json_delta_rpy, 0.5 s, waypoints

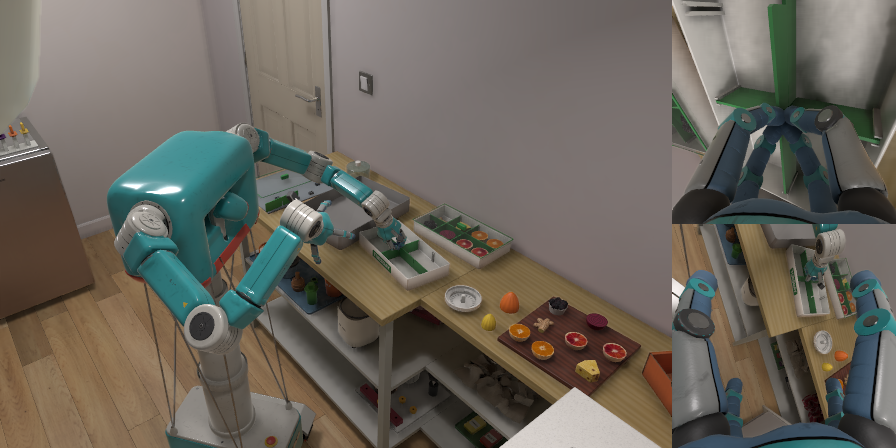R 426 -95 410, -5 77 -64, 100 3 -4, 126, tips 0 -73 123, 72 0 123, 0 72 123, -72 0 123. L 527 396 55, 31 31 -90, -1 -95 -33, 4, tips 0 9 122, 7 0 122, 0 -9 123, -5 0 121. Base. Camera 804 -1185 1172, -25 80 -54, 96 28 -3

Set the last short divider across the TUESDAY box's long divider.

{"right": {"position": {"x": -0.6, "y": 0.0, "z": 0.3}, "rotation": {"roll": 0.0, "pitch": -0.1, "yaw": 0.0}}, "left": {"position": {"x": -18.8, "y": 19.4, "z": 49.9}, "rotation": {"roll": -3.4, "pitch": -2.7, "yaw": 9.4}, "grip": 0.16, "thumb": {"thumb_x": 0.0, "thumb_y": 8.0, "thumb_z": 0.3}, "index": {"index_x": 9.1, "index_y": 0.0, "index_z": 1.3}, "middle": {"middle_x": 0.0, "middle_y": -7.9, "middle_z": 0.2}, "ring": {"ring_x": -12.3, "ring_y": 0.0, "ring_z": 2.4}}}
